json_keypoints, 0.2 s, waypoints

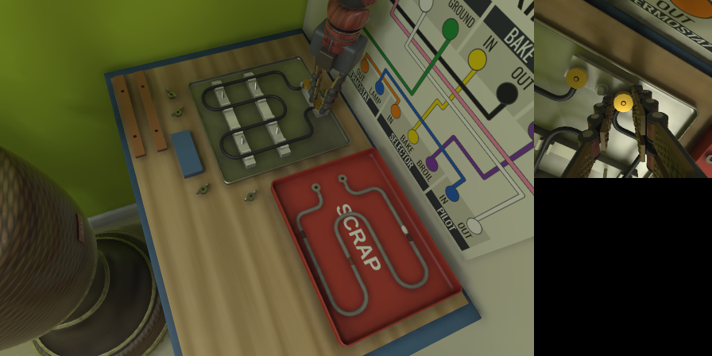R 775 121 63, 0 0 -100, 59 -81 0, 22. Camera 473 -305 651, 19 41 -89, 95 -30 7
{"arm": {"points": [775.0, 121.5, 183.2, 762.6, 138.2, 63.1, 787.5, 104.1, 63.3]}}

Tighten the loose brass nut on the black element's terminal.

{"arm": {"points": [774.6, 120.7, 183.5, 765.2, 143.5, 63.4, 784.5, 96.9, 63.7]}}
